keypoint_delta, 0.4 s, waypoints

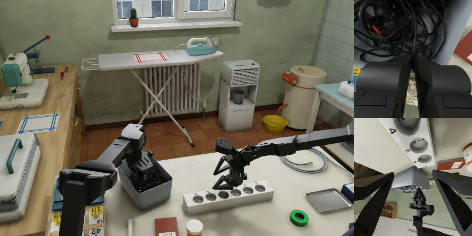R 138 674 780, -66 74 15, -15 7 -99, 66. L -130 689 796, 0 100 1, 58 1 -81, 1. Camera 789, 0 48 87, 100 -1 0

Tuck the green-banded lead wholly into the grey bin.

L506503503486500497513500496
